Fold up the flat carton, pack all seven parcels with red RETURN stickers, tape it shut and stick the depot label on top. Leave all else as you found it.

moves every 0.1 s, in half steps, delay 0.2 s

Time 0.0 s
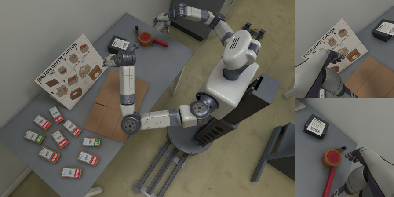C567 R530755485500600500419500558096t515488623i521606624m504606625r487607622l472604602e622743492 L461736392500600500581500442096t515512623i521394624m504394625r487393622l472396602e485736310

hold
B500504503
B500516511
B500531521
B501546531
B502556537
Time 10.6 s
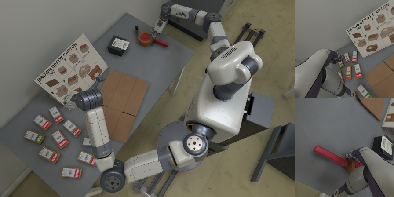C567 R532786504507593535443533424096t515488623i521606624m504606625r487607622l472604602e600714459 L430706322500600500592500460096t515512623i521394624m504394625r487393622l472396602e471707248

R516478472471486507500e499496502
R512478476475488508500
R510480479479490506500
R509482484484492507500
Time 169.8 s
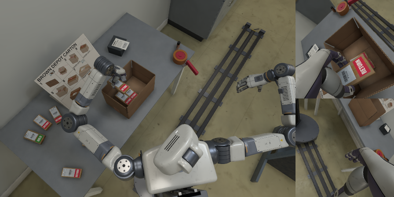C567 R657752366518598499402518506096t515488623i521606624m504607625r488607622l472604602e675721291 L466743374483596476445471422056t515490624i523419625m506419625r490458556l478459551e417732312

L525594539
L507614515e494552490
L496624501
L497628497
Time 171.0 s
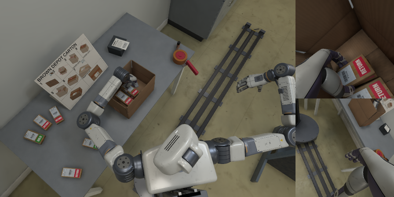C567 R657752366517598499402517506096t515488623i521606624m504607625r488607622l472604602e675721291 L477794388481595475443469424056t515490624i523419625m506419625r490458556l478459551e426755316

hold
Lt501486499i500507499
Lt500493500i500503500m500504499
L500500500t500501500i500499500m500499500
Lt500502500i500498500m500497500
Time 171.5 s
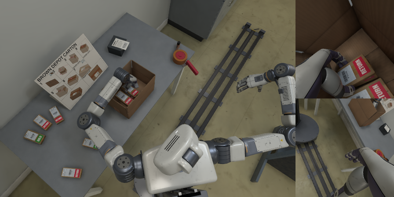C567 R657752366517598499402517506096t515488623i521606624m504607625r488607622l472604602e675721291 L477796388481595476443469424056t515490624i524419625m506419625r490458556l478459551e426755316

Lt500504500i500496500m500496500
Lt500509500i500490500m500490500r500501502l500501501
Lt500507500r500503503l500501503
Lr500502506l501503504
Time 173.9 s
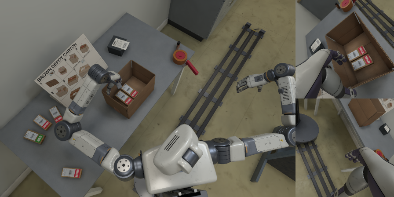C567 R657752366517598499402517506096t515488623i521606624m504607625r488607622l472604602e675720291 L456743360486597479452475416076t515499624i524408625m506408625r490460566l478461559e408734301

L415514383506486498500
L422528385506486498500
L432542387504486499500
L438552387504486499500e530416280
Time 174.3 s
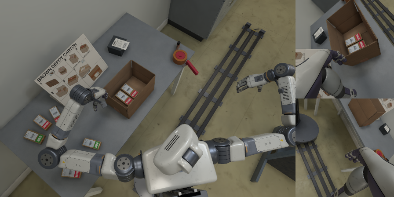C567 R657752366517599499402517506096t515488623i521606624m504607625r488607622l472604602e675720291 L439745337489598482460479411076t515499624i524408625m506408625r490460566l478461559e397733270

L439560389506486498500e562410292
L438564387506486498500e583424311
L437566386506486498500e595448337
L437564386506486498500
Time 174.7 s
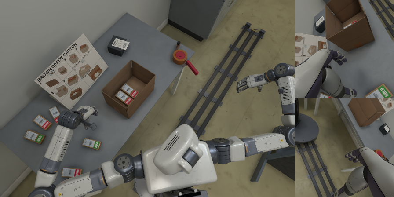C567 R657752366517599499402517506096t515488623i521606624m504607625r488607622l472604602e675720291 L427756316492599485468483407076t515499624i524408625m506408625r490460566l478461559e401718227

L438564387506486498500
L438564387506486498500
L438564387506486498500
L439564389504486499500
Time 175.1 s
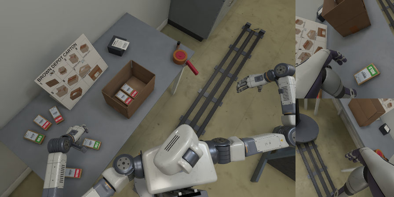C567 R657752366517598499402517506096t515488623i521606624m504607625r488607622l472604602e675720291 L415769293495599488477487404076t515499624i524408625m506408625r490460566l478461559e420711198

L441564388504486499500
L447556401504488499500
L461544423503492497500
L470534444502494499500e517462498
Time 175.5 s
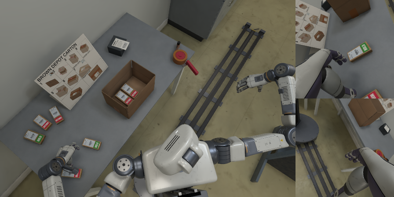C567 R657752366517598499402517506096t515488623i521606624m504607625r488607622l472604602e675720291 L403782271498600492486492401076t515499624i524408625m506408625r490460566l478461559e437715184

L471530451502494499500e502412517
L472526452500494500500e495412522
L476524457501494502500e497450515
L483518467e501478507
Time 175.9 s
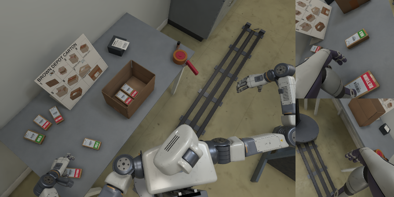C567 R657752366517598499402517506096t515488623i521606624m504607625r488607622l472604602e675721291 L397788259500600494491494401076t515499624i524408625m506408625r490460566l478461559e442710182

L490510482e500492503
hold
hold
hold
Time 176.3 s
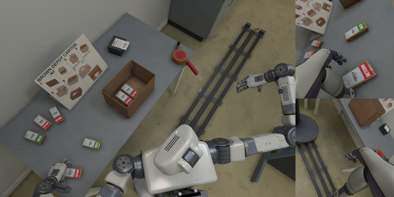C567 R657752366517598499402517506096t515488623i521606624m504607625r488607622l472604602e675720291 L394792254499600495493495400076t515499624i524408625m506408625r490460566l478461559e442704184

hold
L502520499t500495500i500505500m500505500
L502542499500500497500
L502556499t500495500i500505500m500505500
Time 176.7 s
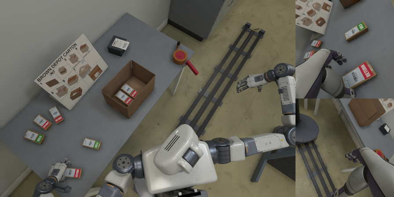C567 R657752366517598499402517506096t515488623i521606624m504607625r488607622l472604602e675720291 L394792254499600495493495400075t515498624i524408625m506408625r490460566l478461559e442703184

L500554500t500496500i500505500m500505500
L500542500t500496500i500505500m500505500
L501526502t500496500i500505500m500505500
Lt500496500i500505500m500505500
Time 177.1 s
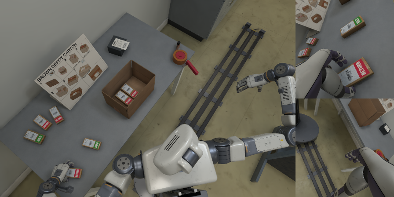C567 R657752366517598499402517506096t515488623i521606624m504607625r488607622l472604602e675720291 L394802254500600495493495400062t515492624i524415625m506415625r490460566l478461559e439708184

L500504500t500496500i500505500m500505500
Lt500496500i500505500m500505500
Lt500496500i500505500m500505500
Lt500499500i500501500m500501500
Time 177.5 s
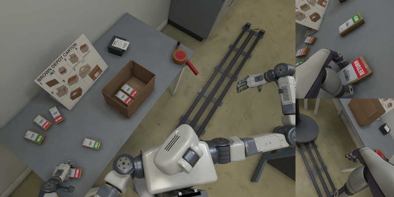C567 R657752366517598499402517506096t515488623i521606624m504607625r488607622l472604602e675720291 L394804254500600495493495400052t515488624i524421625m506421625r490460566l478461559e437710185

Lt500493499i500502499m500502499r500500499l501500499
Lt501487499i499504500m500504499r500500497l501500497
L500498500t501485498i499506499m500506498
L500492500i499507499r500500497l501500497
L500482500t501485498i500509499m500509498r500500497l501500498
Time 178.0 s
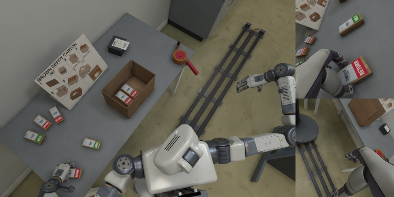C567 R657752366517598499402517506096t515488623i521606624m504607625r488607622l472604602e675720291 L394804254500600495493495400049t515486624i524422626m506422625r490460564l479461558e437710185

L500466500l500500498
L500452500m500508499r500500497l500500498e517470498
L502446499e518468500
L500448500i499508499r500499497l500499498e517472498
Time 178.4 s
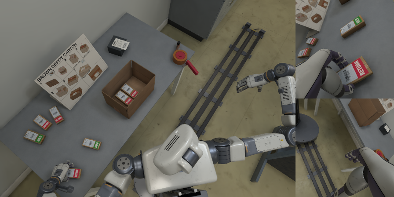C567 R657752366517598499402517506096t515488623i521606624m504607625r488607622l472604602e675720291 L394800254500600495493495400048t515486624i524423625m506423625r490460561l479461555e439709184

L500466500e511478501
Le504488502
Lr499499499l500499499
hold
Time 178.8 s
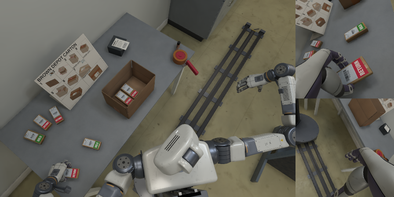C567 R657752366517598499402517506096t515488623i521606624m504607625r488607622l472604602e675720291 L394791254500600495493495400048t515486624i524423626m506423625r490460558l479460553e442703184

L500500500
Lr500499499l500499499
hold
L502496506
L510488518500502500500r500498499
L521476540500504500500
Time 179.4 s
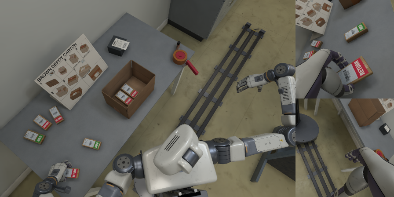C567 R657752366517598499402517506096t515488623i521606624m504607625r488607622l472604602e675721291 L394791254500600495493495400048t515486624i524423626m506423625r490458556l478458551e442703185

L536460567498508501500
L548448590498512501500
L557438607497516500500
L557438609497516500500e462450551
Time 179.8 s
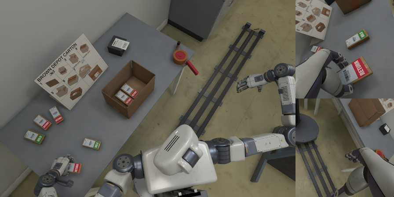C567 R657752366517598499402517506096t515488623i521606624m504607625r488607622l472604602e675721291 L399786263499600494489494401048t515486624i524423626m506423625r490457556l478458551e440699187

L558436608498516501500e462450557
L560436610498514501500e457466555
L560436610498514501500e450488553
L558436608499514498500e445494562
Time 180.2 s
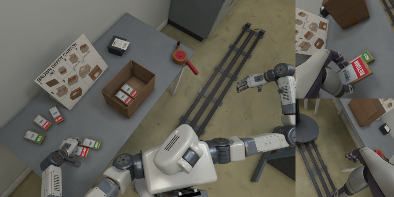C567 R657752366518598499402518506096t515488623i521606624m504607625r488607622l472604602e675720291 L411773284498600492478492403048t515486624i524423626m506423625r490457556l478458551e434689197

L555436608500514500500
L557436609500516500500
L559436612498516501500e444488595
L558436611498516501500e449488604
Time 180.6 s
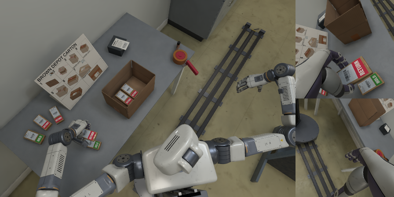C567 R657752366518598499402518506096t515488623i521606624m504607625r488607622l472604602e675720291 L422760306496599491469490405048t515486624i524423626m506423625r490457556l478458551e424685209

L561436611498514501500e459484612
L564440611500514500500e472476618
L568452613500516500500e491462628
L573466614500516500500e512452634
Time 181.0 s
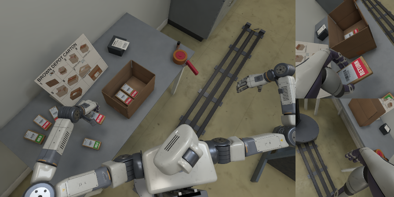C567 R657752366518598499402518506096t515488623i521606624m504607625r488607622l472604602e675720291 L434748327494599489460487409048t515486624i524423626m506423625r490457556l478458551e414683230

L579482614500516500500e523458638
L585492614500516500500e517484640
L588498615500516500500e510510641
L582506609500516500500e509530637
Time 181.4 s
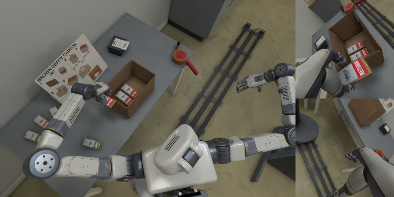C567 R657752366518598499402518506096t515488623i521606624m504607625r488607622l472604602e675720291 L448742350493599488450486414048t515486624i524423626m506423625r490457556l478458551e415674256

L577522602500514500500e514538630
L563546583500512500500e520536609
L539580548
L516606518
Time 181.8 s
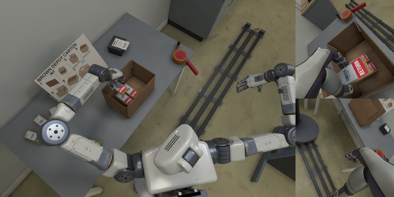C567 R657752366518598499402518506096t515488623i521606624m504607625r488607622l472604602e675720291 L464745370491599487442484420048t515486624i524423626m506423625r490457556l478458551e417678283

L501624502
L497628500
L499636498
L502626499
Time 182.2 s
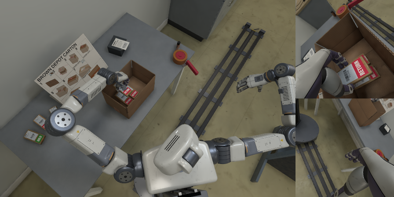C567 R657752366517598499402517506096t515488623i521606624m504607625r488607622l472604602e675720291 L467766375491599487441485421048t515486624i524423626m506423625r490457556l478458551e419685295

L502596499
L500560500
L500532500
L500518500
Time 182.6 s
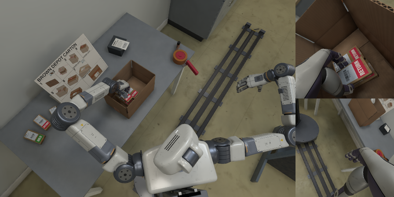C567 R657752366517598499402517506096t515488623i521606624m504607625r488607622l472604602e675720291 L467788375491599487441485421048t515486624i524423626m506423625r490457556l478458551e419692303

hold
hold
hold
Lt501488498i499506499m500506498
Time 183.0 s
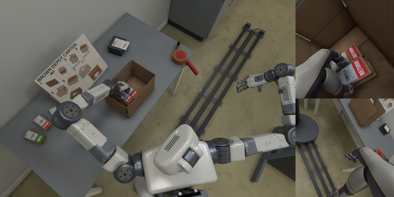C567 R657752366517598499402517506096t515488623i521606624m504607625r488607622l472604602e675720291 L467792375491599488441485421048t515486624i524423626m506423625r490457556l478458551e420694305

Lt500495500i500502500m500502500
Lt500501500i500499500m500499500
L500500500t500503500i500497500m500497500
Lt500504500i500495500m500495500
Lt500504500i500494500m500494500r500501502l500500502
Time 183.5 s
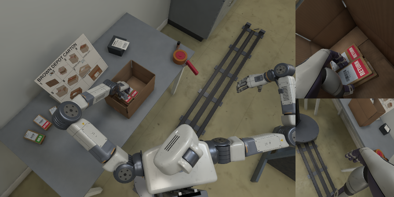C567 R657752366517598499402517506096t515488623i521606624m504607625r488607622l472604602e675720291 L467792375491599488441485421051t515488624i524422626m507422626r490457556l478458551e420694305

Lt500502500r500502506l501502505
Li500498500m500498500r500502504l500501503
Lt500499500r500502506l501502505
Lr500501505
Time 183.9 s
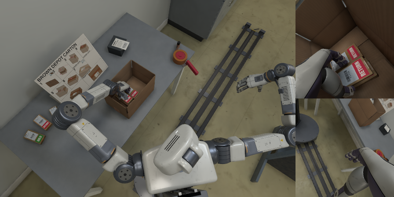C567 R657752366517598499402517506096t515488623i521606624m504607625r488607622l472604602e675720291 L467792375491599488441485421060t515491624i524416626m507416625r490458560l478459554e420694305

Ll501501504
Ll500500502e510490505
Lr500500501e519478507
Le522476507
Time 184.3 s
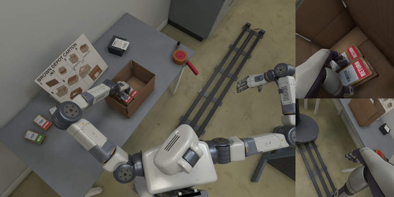C567 R657752366517598499402517506096t515488623i521606624m504607625r488607622l472604602e675720291 L467792375491599488441485421060t515490624i524416626m507416625r490460565l479461559e420694305

L500490500
L500474500e491498487
L500438500e476496468
L499404498
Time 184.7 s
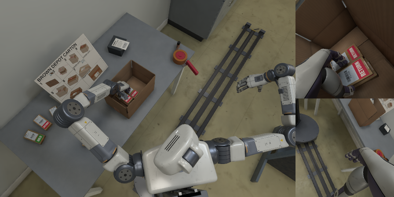C567 R657752366517598499402517506096t515488623i521606624m504607625r488607622l472604602e675721291 L467791375491599488441485421060t515490624i524416626m507416625r490460566l478461559e423691306

L497374500
L500366500
L500362500
L496366495e507456459
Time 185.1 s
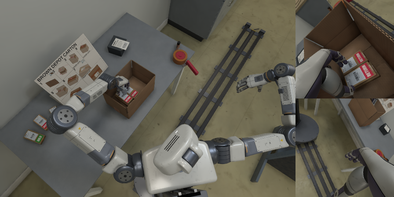C567 R657752366517598499402517506096t515488623i521606624m504607625r488607622l472604602e675720291 L467771375491599488441485421059t515490624i524416626m507416625r490460566l478461559e419687298

L474390467500504500500e492466438
L450422432501506502500e466490411
L428458404503506500500
L416480393503506500500
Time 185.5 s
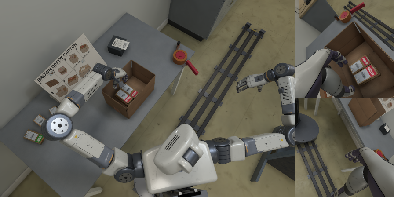C567 R657752366517598499402517506096t515488623i521606624m504607625r488607622l472604602e675720291 L464747371491599489439485422059t515490624i524416626m507416625r490460566l478461559e419679289

L412496388503508500500
L412500391504508502500
L404508398504508502500
L396518412501508502500
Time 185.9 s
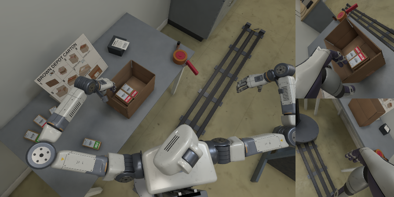C567 R657752366517598499402517506096t515488623i521606624m504607625r488607622l472604602e675720291 L448743350490599492436488424059t515490624i524416626m507416625r490460566l478461559e406688265

L385534430501508502500
L379544448501508502500
L376552456503508503500e501670486
L374552460503506503500e513632491
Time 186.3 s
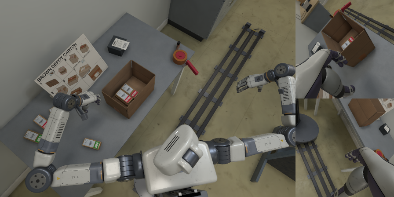C567 R657752366517599499402517506096t515488623i521606624m504607625r488607622l472604602e675720291 L427746334490599496432490427059t515490624i524416626m507416625r490460566l478461559e397717246

L373552459503506503500e518598490
L373550459503506503500e516566489
L371554460503508503500
L371556466503508503500
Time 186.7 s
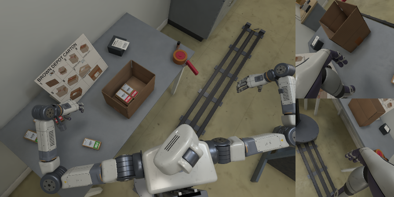C567 R657752366517598499402517506096t515488623i521606624m504607625r488607622l472604602e675720291 L403756326489599500428492431059t515490624i524416626m507416625r490460566l478461559e398746244

L376562485503508503500
L382570506503508503500
L407566524503506503500
L434554530503504503500
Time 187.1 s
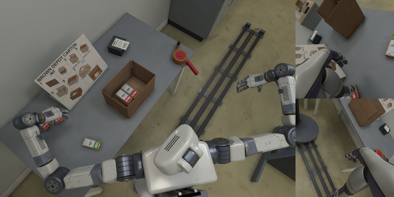C567 R657752366517598499402517506096t515488623i521606624m504607625r488607622l472604602e675720291 L379767321489599503424494435059t515490624i524416626m507416625r490460566l478461559e400752243

L454544532503502503500
L458540531503502503500
L455542533
L451548542503502500500
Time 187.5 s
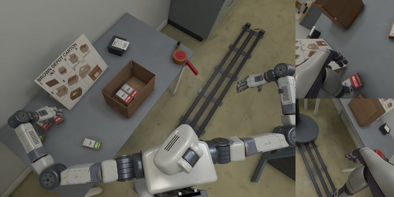C567 R657752366517598499402517506096t515488623i521606624m504607625r488607622l472604602e675720291 L367778327489599505422494437059t515490624i524416626m507416625r490460566l478461559e397744248

L451554547503504500500
L457548548503506503500
L464538538
L477524522501502502500
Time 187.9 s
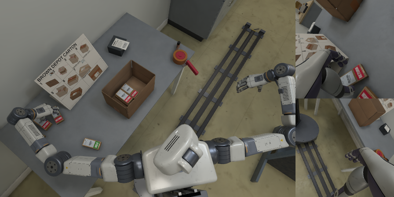C567 R657752366517598499402518506096t515488623i521606624m504607625r488607622l472604602e675720291 L358787335489599507421496439059t515490624i524416626m507416625r490460566l478461559e398748262

L489512509
L496502501
hold
hold
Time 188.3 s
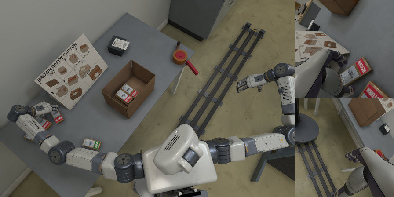C567 R657752366517598499402517506096t515488623i521606624m504607625r488607622l472604602e675720291 L354791339489599508420496440059t515490624i524416626m507416625r490460566l478461559e400749275

hold
L504510507
L509522513500500503500
L511536516
L511542516
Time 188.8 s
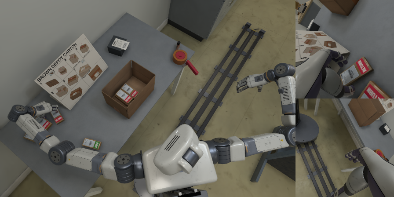C567 R657752366517598499402517506096t515488623i521606624m504607625r488607622l472604602e675720291 L354792340488599508420495440059t515490624i524416626m507416625r490460566l478461559e400749275

L508544512
L504540505
L500530500
L502522499
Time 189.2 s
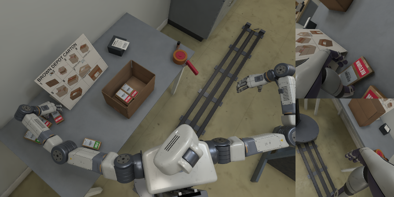C567 R657752366517598499402517506096t515488623i521606624m504607625r488607622l472604602e675720291 L356800343487599508420494440059t515490624i524416626m507416625r490460566l478461559e402752276

L500512500
hold
hold
L500500500
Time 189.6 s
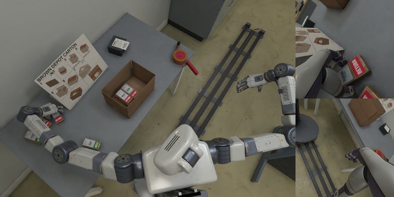C567 R657752366517598499402517506096t515488623i521606624m504607625r488607622l472604602e675720291 L356804343487599508420495440059t515490624i524416626m507416625r490460566l478461559e402754276

hold
Lt500495500i500504500m500505500
hold
Lt500495500i500505500m500505500
Lt500496500i500505500m500505500
Lt500501500i500505500m500501500
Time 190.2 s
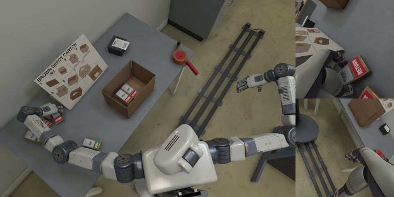C567 R657752366517598499402517506096t515488623i521606624m504607625r488607622l472604602e675720291 L356804343487599508420494440052t515487624i524419626m507420626r490460566l478461559e402754277

Lt500497500i500501500m500502500
Lt501490499i499503499m500504499r500500498l500500498
Lt501484498i499505499m500506498r500500497l501500497
Li499506499m500507498
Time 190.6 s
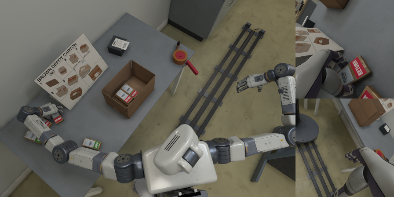C567 R657752366517598499402517506096t515488623i521606624m504607625r488607622l472604602e675720291 L356804343487599508420494440051t515487625i524422626m507421626r490460566l478461559e402754277

Lt501484498i499508499m499508498r500500497l501499498
Lr500500497l501499498
Ll500500498
L500496500t500485498i500508499r500500497l500500498
L500490500
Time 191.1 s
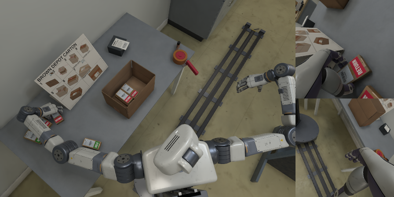C567 R657752366517598499402517506096t515488623i521606624m504607625r488607622l472604602e675720291 L356804343487599508420494440048t515485624i523421625m506422625r490460561l479460556e402754277

L500478500m500508498r500499497l500499498
L500462500
L498448494
L489442484r499499499l500499498
